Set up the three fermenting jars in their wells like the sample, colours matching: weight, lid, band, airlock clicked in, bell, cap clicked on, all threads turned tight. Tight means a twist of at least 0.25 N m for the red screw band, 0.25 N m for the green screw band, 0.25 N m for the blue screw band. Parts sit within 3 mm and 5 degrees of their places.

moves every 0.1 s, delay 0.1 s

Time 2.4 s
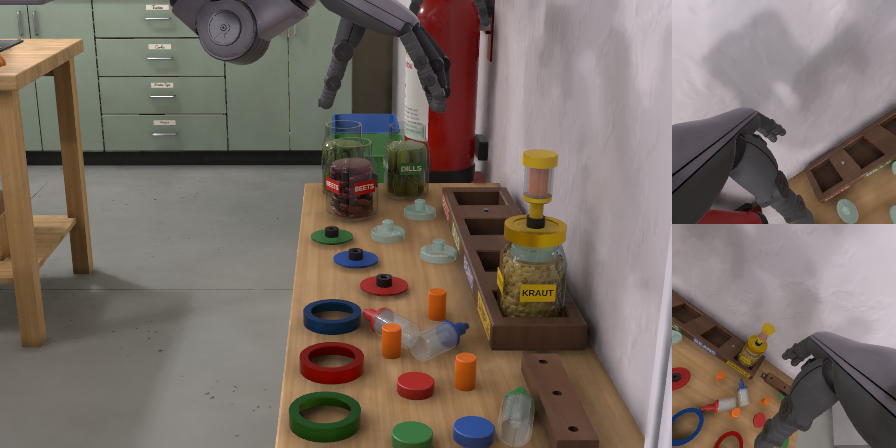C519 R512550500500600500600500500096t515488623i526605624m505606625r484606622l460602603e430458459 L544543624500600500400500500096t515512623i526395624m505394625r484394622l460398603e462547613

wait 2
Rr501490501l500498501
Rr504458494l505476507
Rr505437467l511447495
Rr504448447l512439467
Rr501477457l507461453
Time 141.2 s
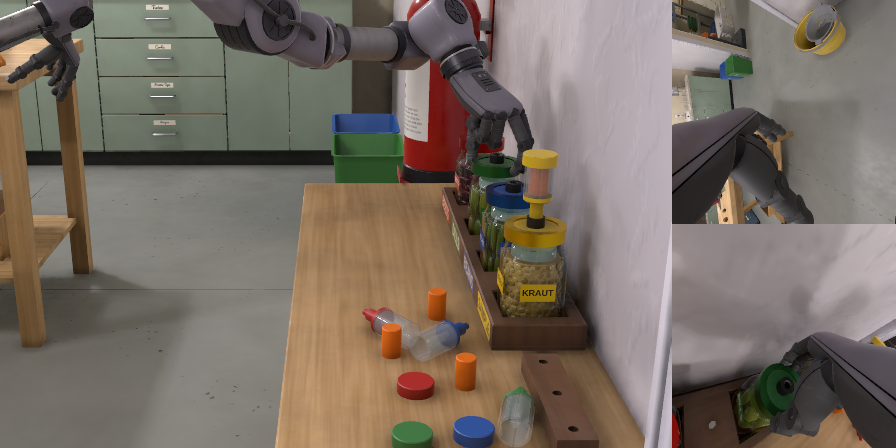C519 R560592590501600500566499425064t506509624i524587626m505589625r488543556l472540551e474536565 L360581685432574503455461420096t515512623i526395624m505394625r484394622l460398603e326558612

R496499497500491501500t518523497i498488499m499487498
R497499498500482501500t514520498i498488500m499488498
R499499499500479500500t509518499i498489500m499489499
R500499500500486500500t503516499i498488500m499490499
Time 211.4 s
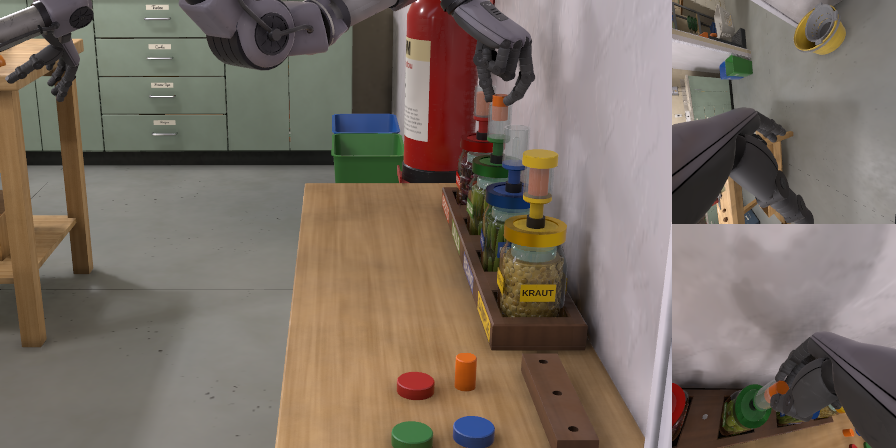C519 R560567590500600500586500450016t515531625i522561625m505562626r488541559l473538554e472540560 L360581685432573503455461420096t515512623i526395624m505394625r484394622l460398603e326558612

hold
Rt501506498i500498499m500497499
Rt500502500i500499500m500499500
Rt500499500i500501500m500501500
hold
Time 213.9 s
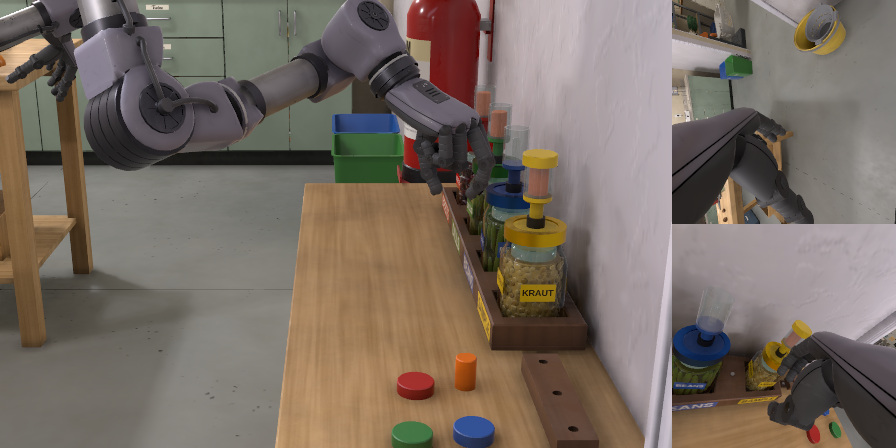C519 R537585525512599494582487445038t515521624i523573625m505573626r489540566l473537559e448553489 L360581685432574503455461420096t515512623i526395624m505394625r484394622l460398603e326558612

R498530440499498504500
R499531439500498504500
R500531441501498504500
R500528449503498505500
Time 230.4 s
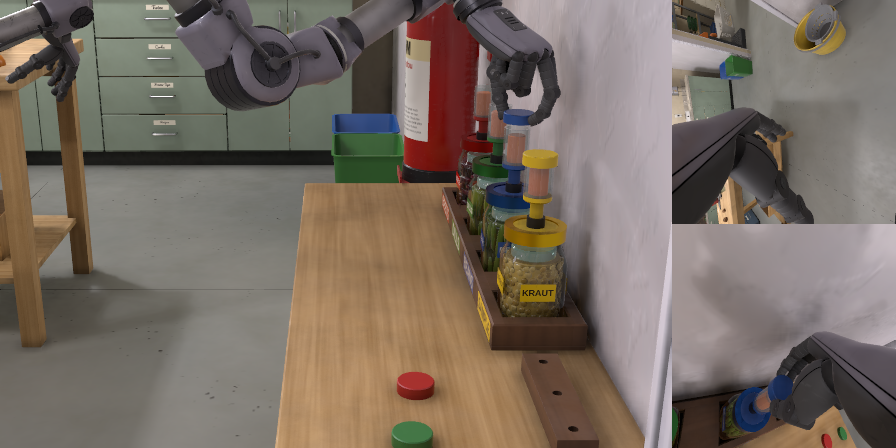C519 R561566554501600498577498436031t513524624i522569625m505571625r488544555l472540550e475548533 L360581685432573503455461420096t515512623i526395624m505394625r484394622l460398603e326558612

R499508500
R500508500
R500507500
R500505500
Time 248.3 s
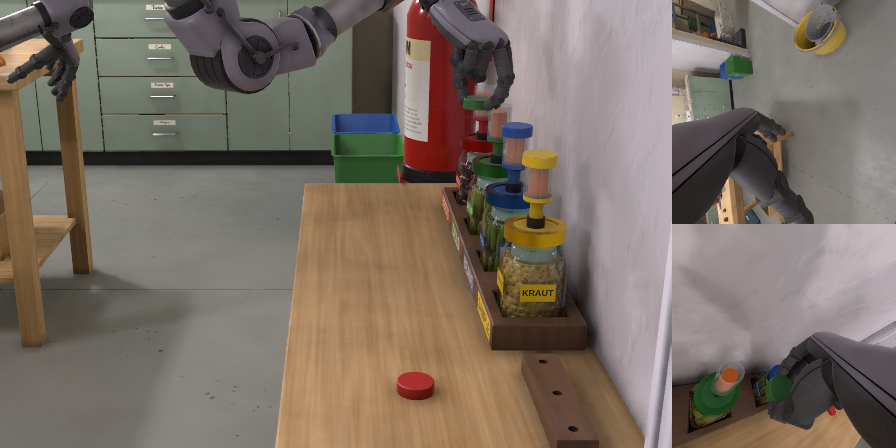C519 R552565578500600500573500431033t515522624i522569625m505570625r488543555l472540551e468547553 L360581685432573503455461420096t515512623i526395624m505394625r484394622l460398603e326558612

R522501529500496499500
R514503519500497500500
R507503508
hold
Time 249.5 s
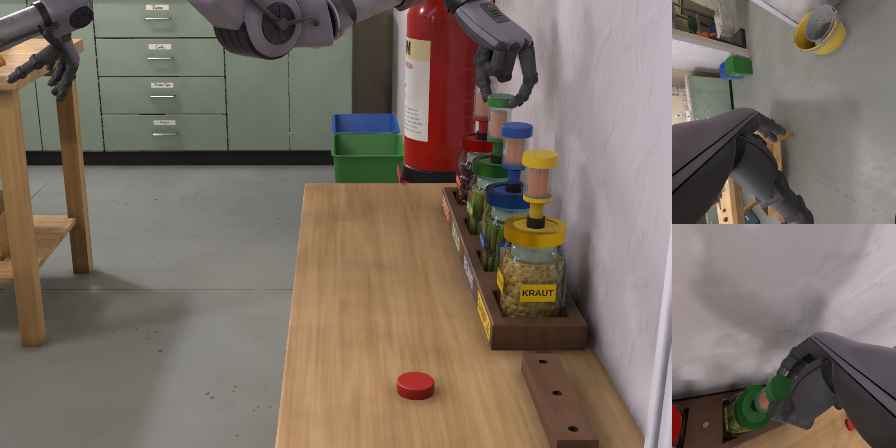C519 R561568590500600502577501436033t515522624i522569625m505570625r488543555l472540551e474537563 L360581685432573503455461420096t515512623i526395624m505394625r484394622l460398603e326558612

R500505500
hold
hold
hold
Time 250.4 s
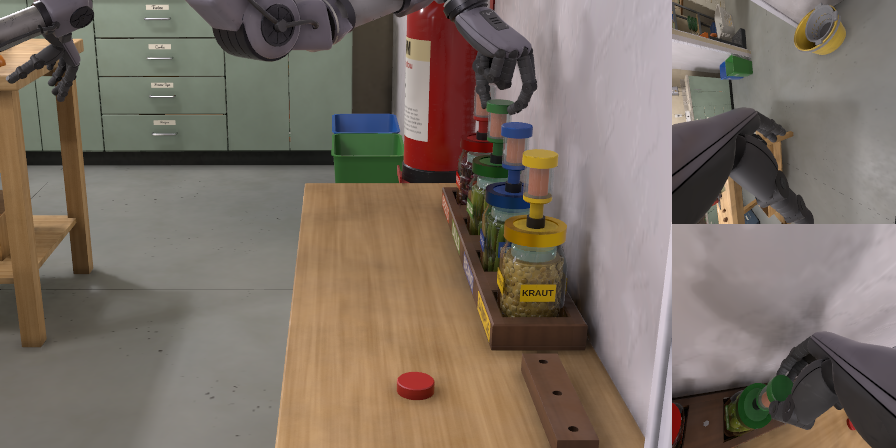C519 R561570590499600501577501436032t513522624i522568625m505569625r488543556l472540551e474538563 L361581685432574503455461420096t515512623i526395624m505394625r484394622l460398603e326558612

R493517497i498473490l500501500
R493517497499500503500
R493516497
R495511498500500502500
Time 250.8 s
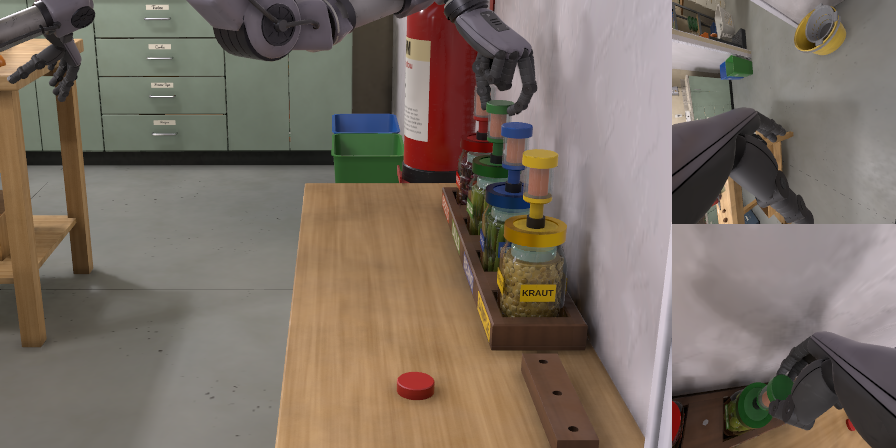C519 R561571590499600501577501436031t514523624i522568625m505569624r488543556l472540551e474538563 L361581685432574503455461420096t515512623i526395624m505394625r484394622l460398603e326558612

R497505499501500500500
R499501499501502499500
R500497500501505499500
R501495501501507499500
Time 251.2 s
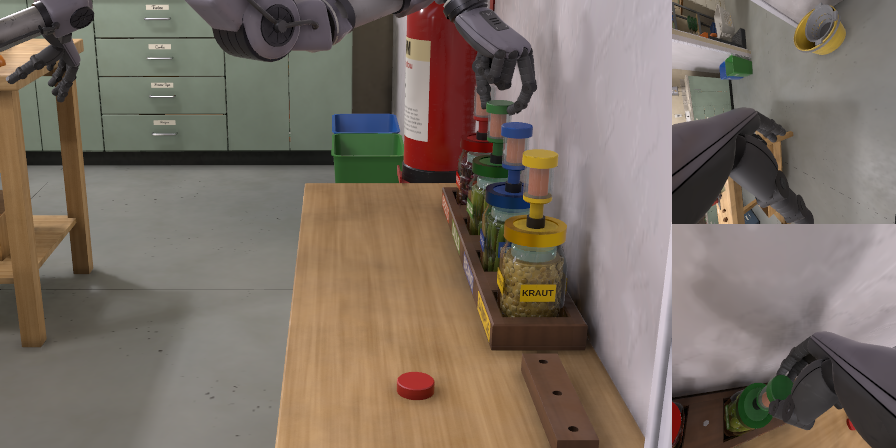C519 R561570590500600501576501435031t514523624i522568625m505569625r488543556l472541551e474538563 L360582685432574503455461420096t515512623i526395624m505394625r484394622l460398603e326558612

R502494501501507500500
R502494500500504500500
hold
hold
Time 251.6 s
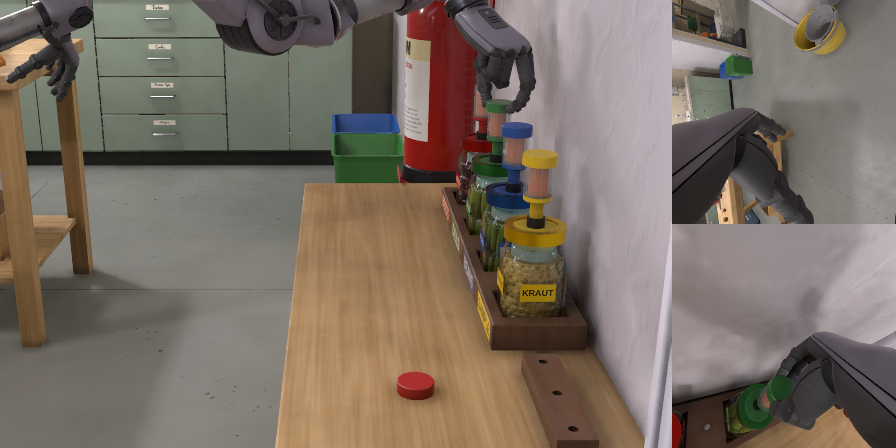C519 R561569590500600502571501429031t513523624i522568625m505570625r488543556l472541551e475536564 L360581685432573503455461420096t515512623i526395624m505394625r484394622l460398603e326558612

R501497501
R501498501
R500500503499500500500
R499503506497500501500
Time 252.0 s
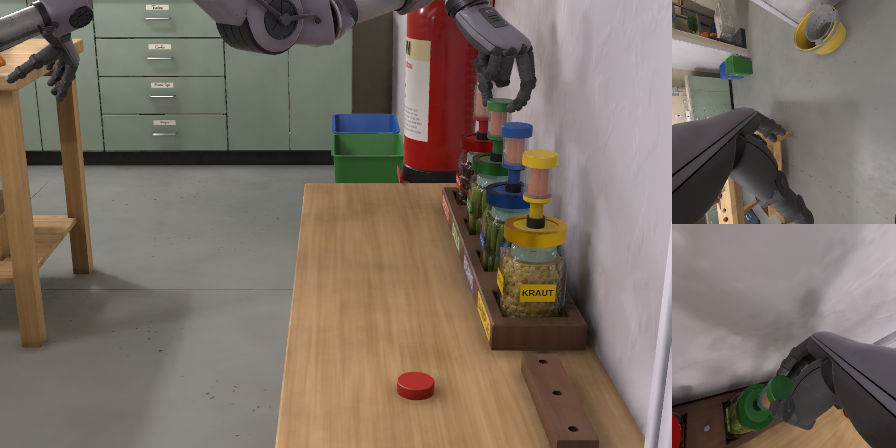C519 R561569590500600502571501429031t513523624i522568625m505570625r488543556l472541551e475536564 L360581685432573503455461420096t515512623i526395624m505394625r484394622l460398603e326558612

R500501507496500501500
R500500506
R500500504499500500500
R500501501
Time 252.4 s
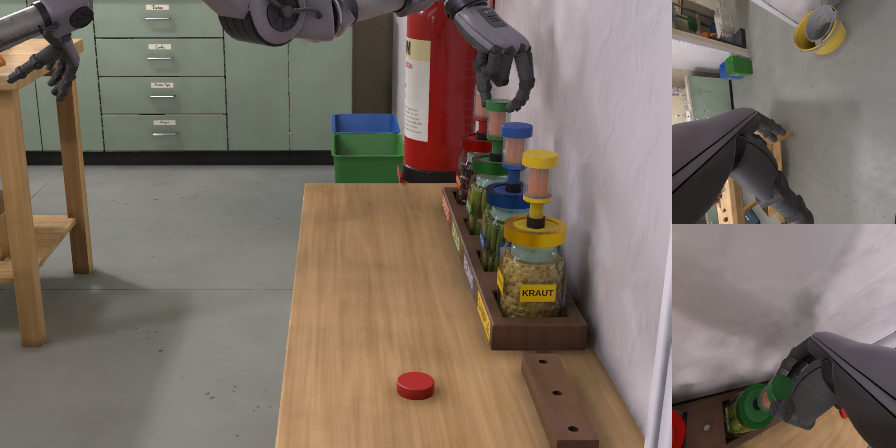C519 R561570592500600497571498429031t513523624i522568625m505570625r488543556l472541551e476534567 L360581684432573503455461420096t515512623i526395624m505394625r484394622l460398603e326558612

R500501497502500500500
R499501494503500501500
R499502493503500501500
R500502495503500500500
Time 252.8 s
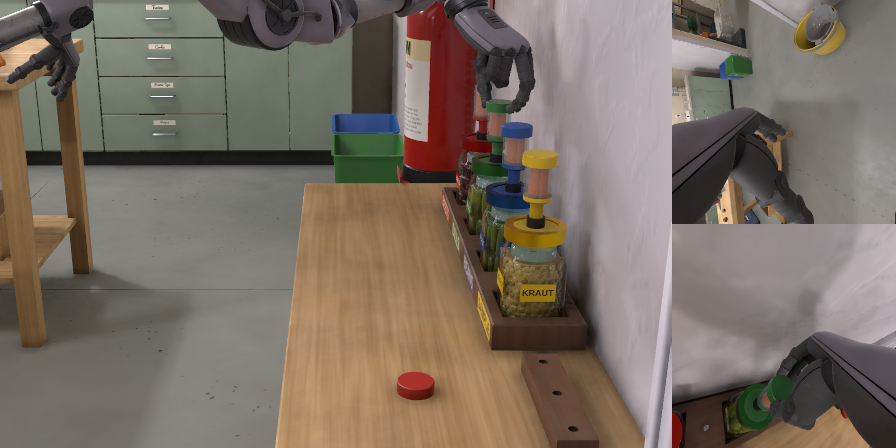C519 R561570591500600499571500429031t513523624i522568625m505570625r488543556l472541551e475535566 L360581684432573503455461420096t515512623i526395624m505394625r484394622l460398603e326558612

hold
R500501499
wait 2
Rt505529491i499486496m500486495
Rt500501500i500499500m500499500
Rt500499500i500501500m500501500
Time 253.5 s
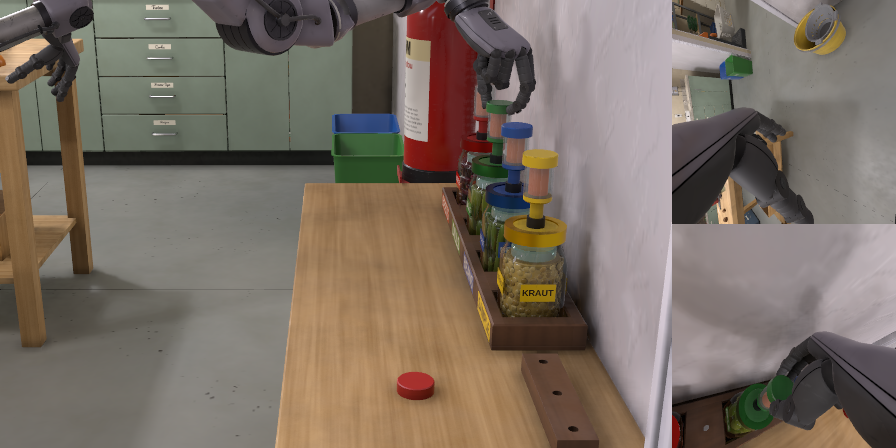C519 R561570590500600501571501429032t513522624i522568625m505570625r488543556l472541551e475536564 L360581685432573503455461420096t515512623i526395624m505394625r484394622l460398603e326558612

hold
Rt500501500i500501500m500501500
Ri500501500m500501500
Rt501497499i500505500m500505500
R500498499t502494499i501508500m500508500r500498504l500498504
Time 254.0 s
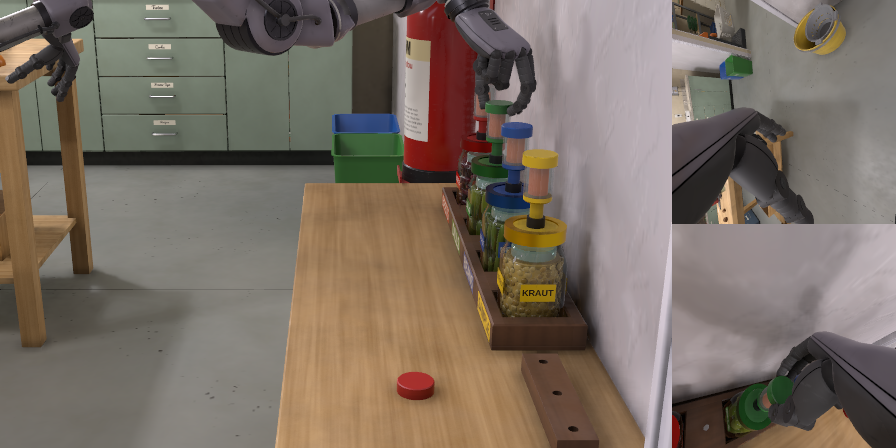C519 R561570590500600501571501429037t512519625i523570625m505572625r488543556l472541551e475536564 L360581685432573503455461420096t515512623i526395624m505394625r484394622l460398603e326558612

R496489496500500499500t503491499i501511500m500510500r500499505l500499504
R490483491500501498500t502492500i501511500m500510500r500499505l500499504
R475493477499503496500t501496501i501507500r500499505l500499504
R461510462498504494500i500502500m500502500r500499505l500499504
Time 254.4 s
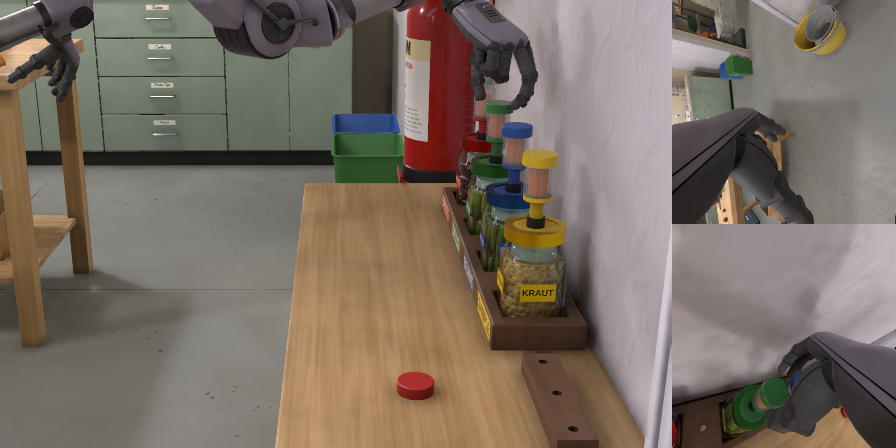C519 R559566588501600502570500429056t515511624i524581625m505582625r488541561l473539555e474538563 L360581685432574503455461420096t515512623i526395624m505394625r484394622l460398603e326558612

R454522451497503494500m500499500l500499503
R458525447498502495500t500501500l500499502
R468525445498501497500
R474527442
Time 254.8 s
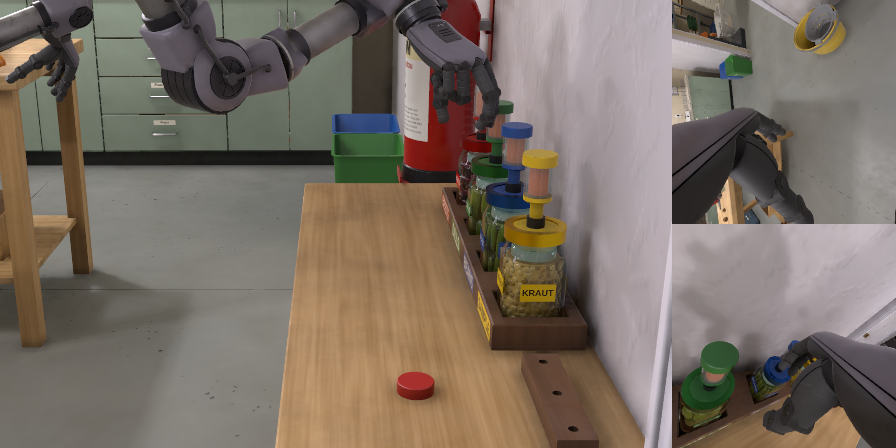C519 R543573570510600499567493426059t515510625i524584625m505584625r489540566l473538559e457554547 L360581685432573503455461420096t515512623i526395624m505394625r484394622l460398603e326558612

R479528439498500499500
R483528438498499500500
R486527439498498500500
R487528437498498501500
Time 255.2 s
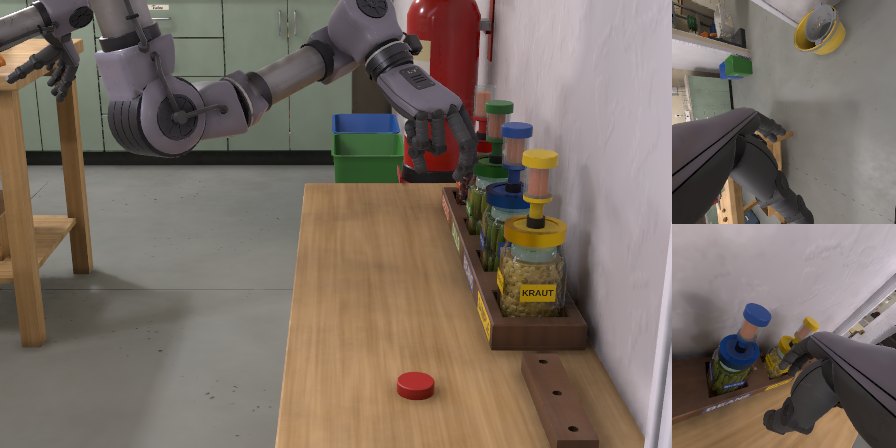C519 R534584545512599497567490427058t515510624i524583625m505584625r489540566l473537559e446561521 L360581684432574502455461420096t515512623i526395624m505394625r484394622l460398603e326558612

R488528438498497501500
R489527439499497502500
R489527437499497502500
R490526437499497503500
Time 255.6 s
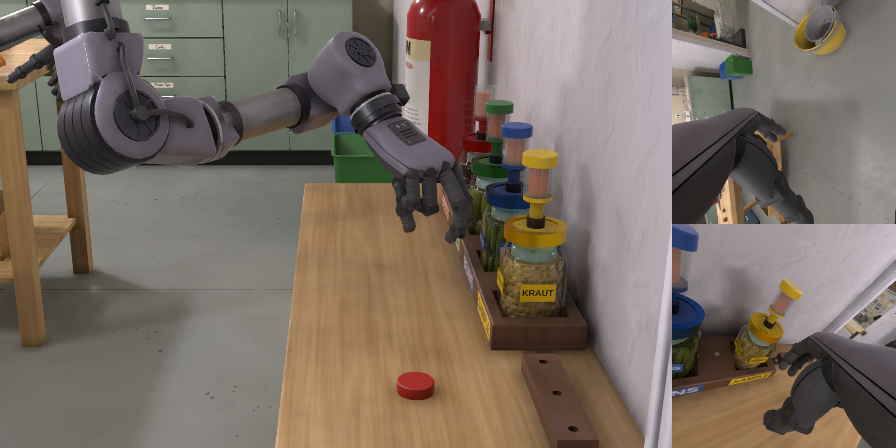C519 R530595522511599495570489429058t515510624i524583625m505584625r489540566l473537559e441554488 L360581685432574503455461420096t515512623i526395624m505394625r484394622l460398603e326558612

R490527437499497504500
R490527439501497504500
R491526446502497504500
R493524454503497504500
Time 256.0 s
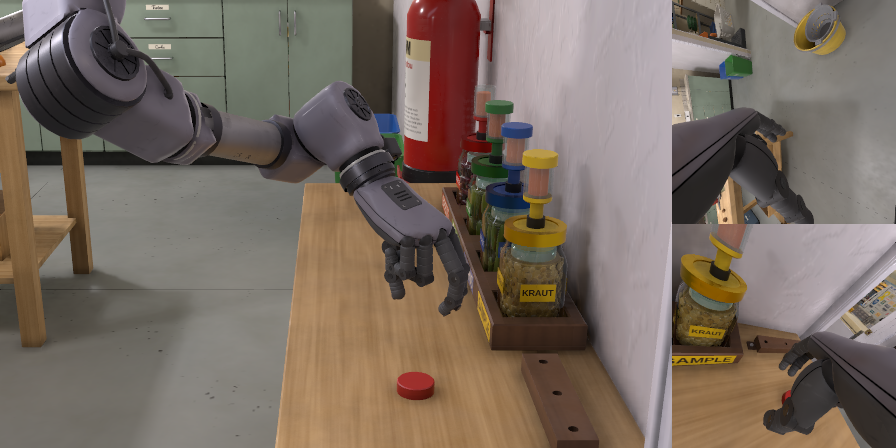C519 R524607493506600495574493433058t515510624i524583625m505584625r489540566l473537559e443536462 L360581685432574502455461420096t515512623i526395624m505394625r484394622l460398603e326558612

R495518468504498504500
R496513479503498503500
R499506490
hold
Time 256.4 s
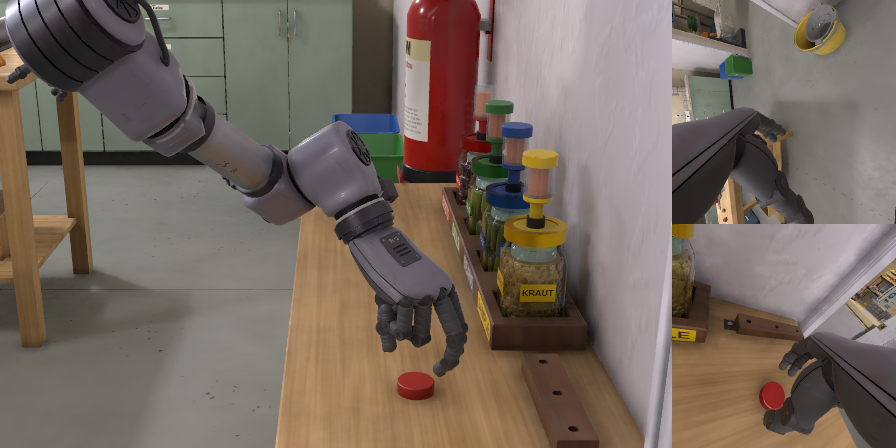C519 R522615478500600500576500435058t515510624i524583625m505584625r489540566l473537559e445524454 L360581684432574503455461420096t515512623i526395624m505394625r484394622l460398603e326558612

hold
hold
R500510500t500501500i500498500m500498500
R500520500t500505500i500495500m500495500
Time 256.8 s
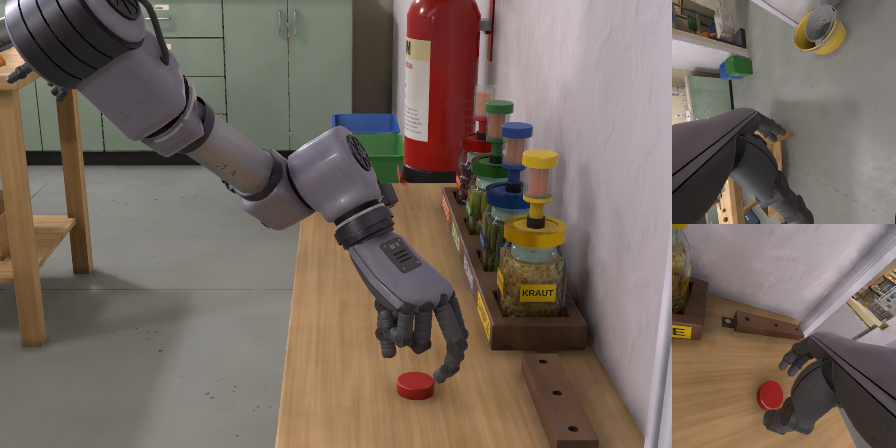C519 R522616477500600500577500436058t515510624i524583625m505584625r489540566l473537559e445524453 L360581684432573503455461420096t515512623i526395624m505394625r484394622l460398603e326558612

R499520501t500508500i499492500m500492500
R500511501t500511500i499490500m500490500
R500504500t500511500i499489500m500489500
R500502500t500510500i499489500m500489500
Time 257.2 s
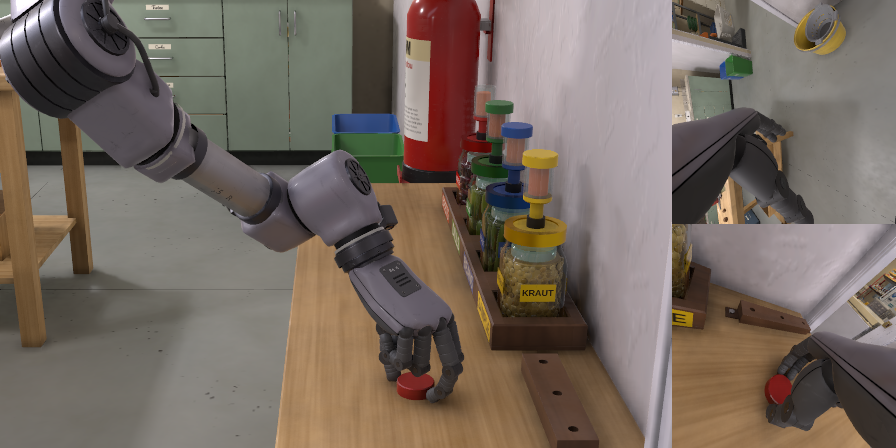C519 R522623477500600500577500436043t515518624i523576625m505576625r489540566l473537559e441532458 L360581685432573503455461420096t515512623i526395624m505394625r484394622l460398603e326558612

Rt500503500i499495500m500498500
Rt501507498i500498499m500498498
Rt501516496i500495498m500495497r500500497l500500498
R499499500t502523494i499491498m500491497
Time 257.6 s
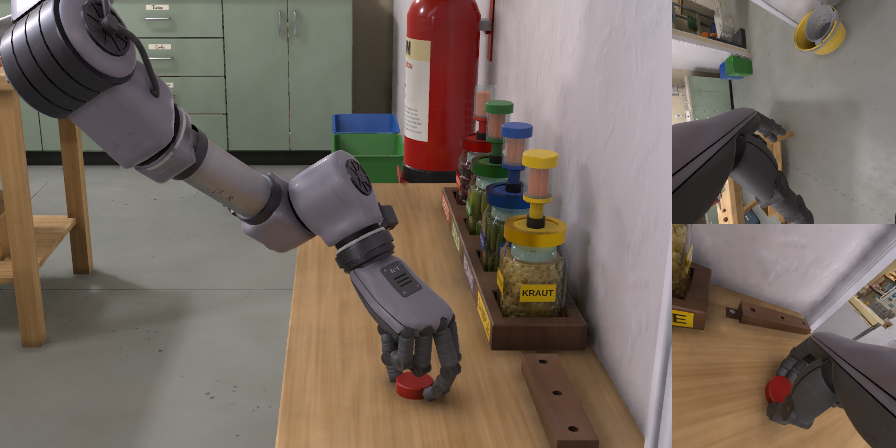C519 R522623477500600500577500436036t515519625i522570626m505571626r489540566l473537559e441532459 L360581684432574503455461420096t515512623i526395624m505394625r484394622l460398603e326558612

R500489500t502521495i499490498r500500497l500500497
R501478503500499500500t502521495i499488497m500489497r500500497
R504468519500493500500l500500498
R506464538499488500500r500500497l500500498
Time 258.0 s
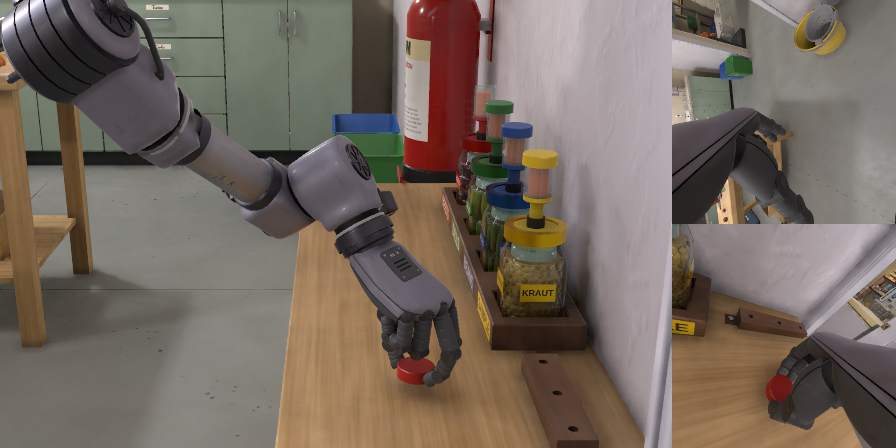C519 R522619478500600500577500436033t515522624i523570626m505571625r489541562l473537556e443528456 L360581685432573503455461420096t515512623i526395624m505394625r484394622l460398603e326558612

R508465553499485500500
R510470558500485501500r500501497l500500498
R510472560501485501500
R510472560501486500500r500501498l500501498
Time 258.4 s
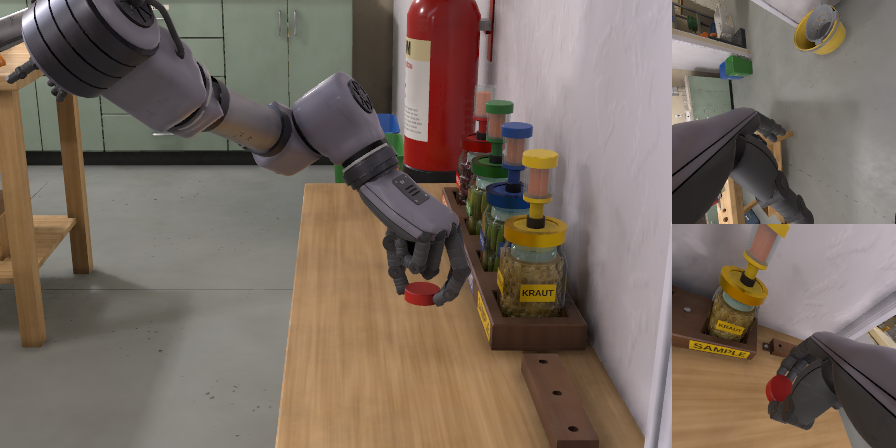C519 R526603500500600499589500455033t515522624i523570625m505570625r488541558l473537554e448526456 L360581685432573503455461420096t515512623i526395624m505394625r484394622l460398603e326558612

R510472560500486500500
R510472561500485500500r500501498l500501498
R510472561501485500500
R510472560501485500500
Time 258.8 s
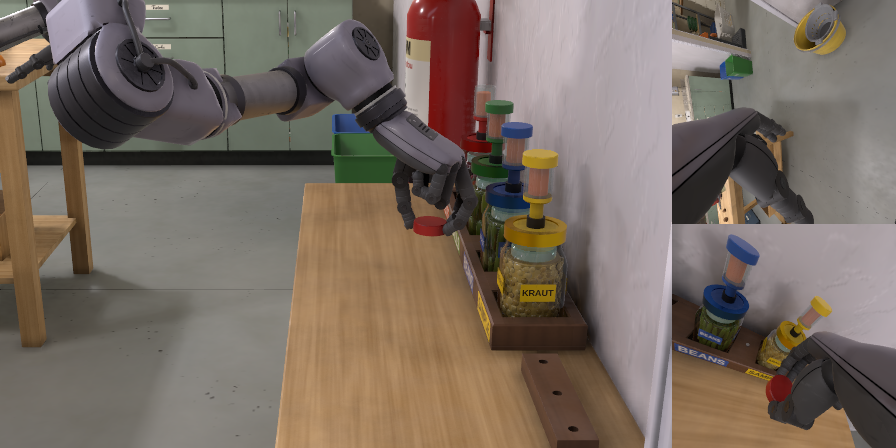C519 R529593522500600499596500471033t515522624i523570625m505570625r488542557l473538552e447542471 L360581685432573503455461420096t515512623i526395624m505394625r484394622l460398603e326558612

R510473560500485500500r500501500l500501499
R511472562500485499500
R511473561500485500500
R511473560500484500500
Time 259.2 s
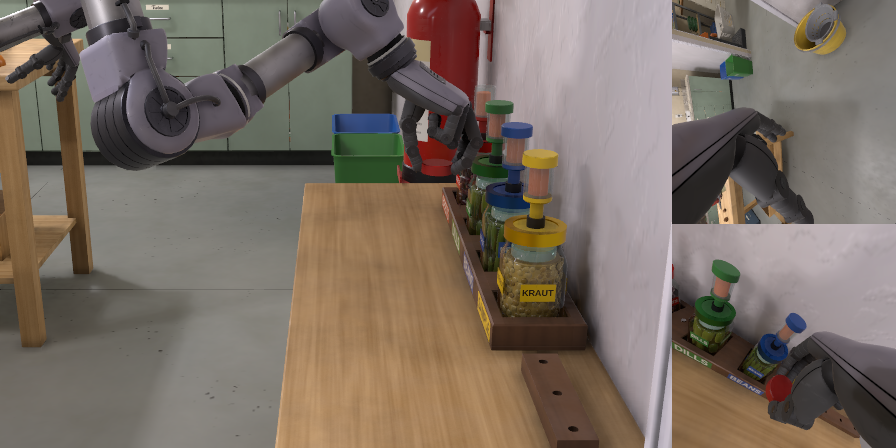C519 R534580550500600500600500495033t515522624i523570625m505570625r488543556l472539551e449556497 L360581685432573503455461420096t515512623i526395624m505394625r484394622l460398603e326558612

R512474561500484500500
R513476560500485499500
R516478562501484499500
R518481562501484500500
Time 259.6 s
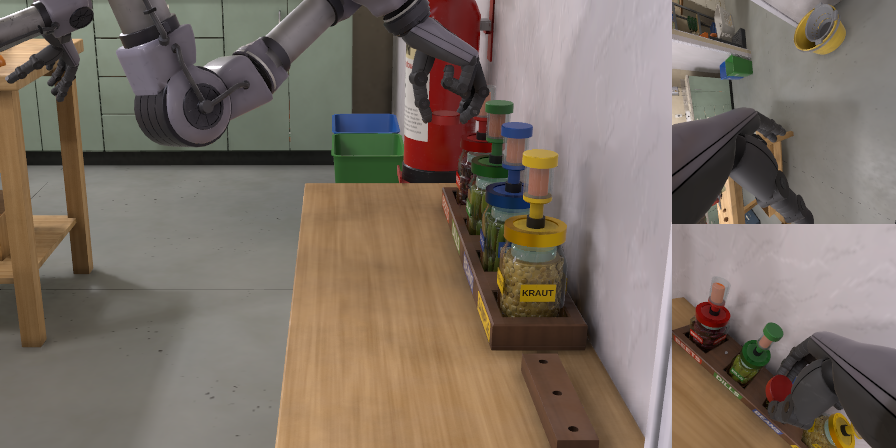C519 R539569576501600500598499517033t515522624i523570625m505570625r488543556l472539551e454558527 L360581685432573503455461420096t515512623i526395624m505394625r484394622l460398603e326558612

R521484561500484500500
R524488561500484500500
R526493560500483500500
R528497559500483499500
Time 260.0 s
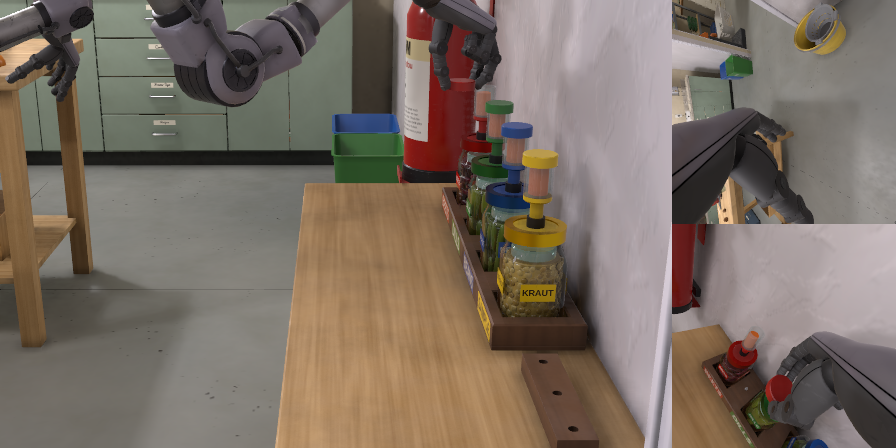C519 R548563602500600500592500540033t515522624i523570625m505570625r488543556l472539551e463550550 L360581685432573503455461420096t515512623i526395624m505394625r484394622l460398603e326558612

R526502552501484499500
R523506543501485500500
R516507529500488500500
R511506518501492499500
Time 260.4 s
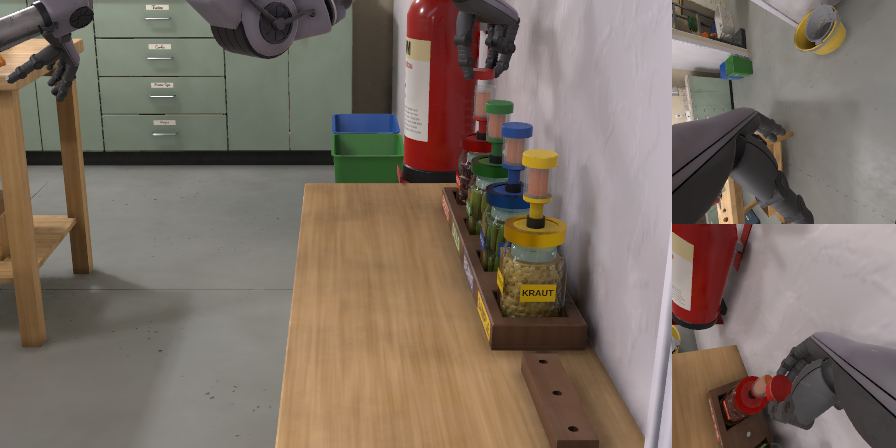C519 R558564622500600500580501560033t515522624i523570625m505570625r488543556l472539551e473537564 L360581685432573503455461420096t515512623i526395624m505394625r484394622l460398603e326558612

R505504508501496499500
hold
hold
hold
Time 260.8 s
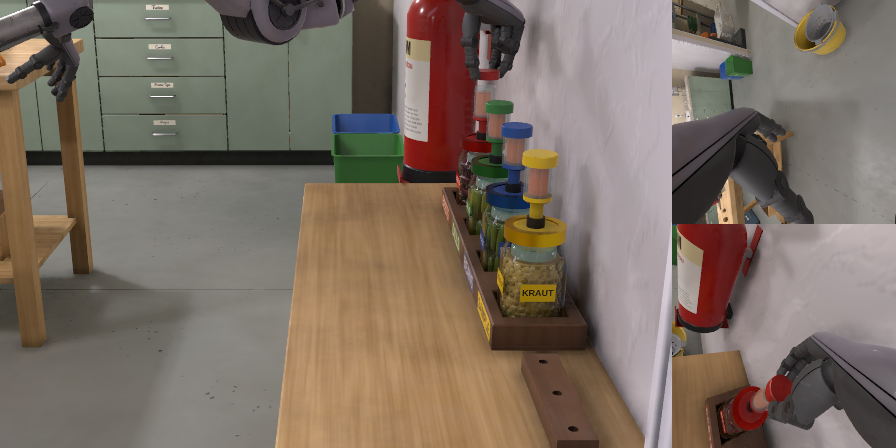C519 R560565626500600500576500565033t515522624i523570625m505570625r488543556l472539551e476533567 L360581685432573503455461420096t515512623i526395624m505394625r484394622l460398603e326558612

R500501499
hold
R500501499
hold
R500501500
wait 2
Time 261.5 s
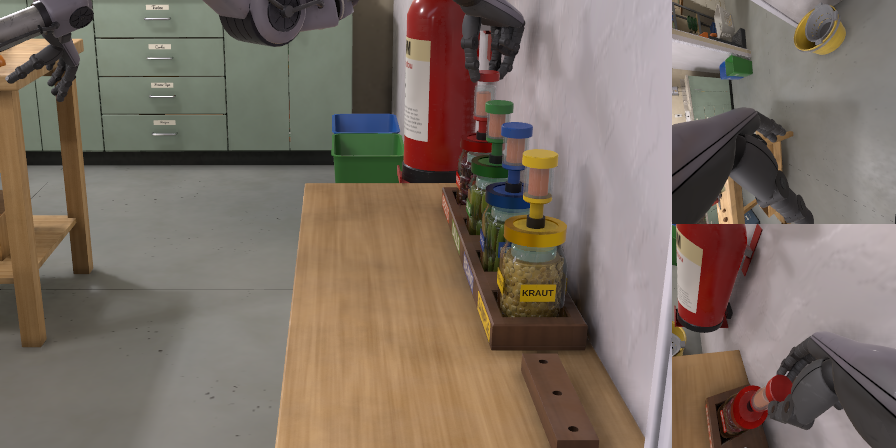C519 R560565626501600500577499564033t515522624i523570625m505570625r488543556l472539551e476534567 L360581685432573503455461420096t515512623i526395624m505394625r484394622l460398603e326558612

R500503500500500501500
R500507501500500502500
R500509500
R500508500
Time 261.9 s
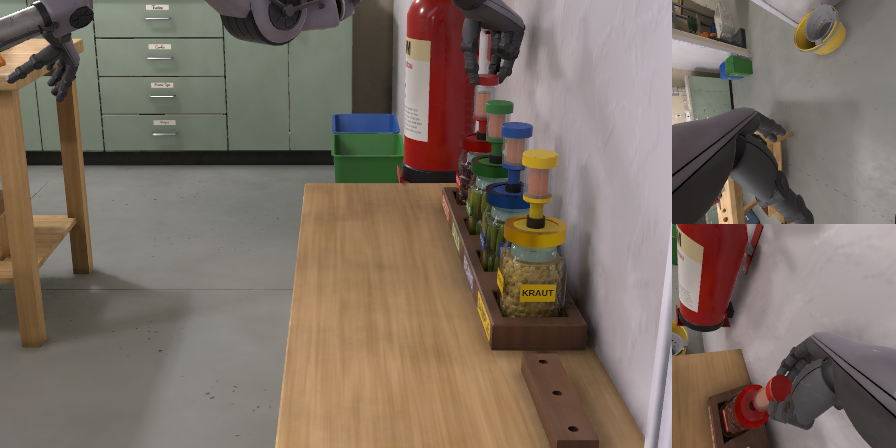C519 R560567626499600500576501564033t515522624i523570625m505570625r488543556l472539551e476533567 L360581685432573503455461420096t515512623i526395624m505394625r484394622l460398603e326558612

R500508500
R500507500
hold
hold
